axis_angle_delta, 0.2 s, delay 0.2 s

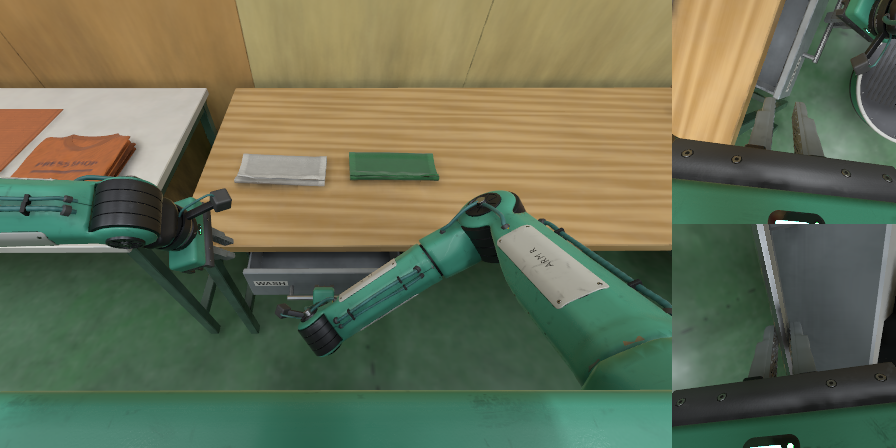R 458 28 693, 66 -1 -75, 75 0 66, 14. L 442 211 958, 33 -25 -91, -93 -21 -28, 19. Base. Head 0 52. Camera 132 2 1435, 61 0 -79, 0 -100 0

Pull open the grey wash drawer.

right position: -4.5 0.2 -0.1; rotation: 0.09 1.00 0.00 1.0; gripper: 0.0
left position: -0.1 0.0 0.0; rotation: 0.84 -0.54 -0.02 0.1
base: 0.0 0.0 0.0
head: -0.1 0.0
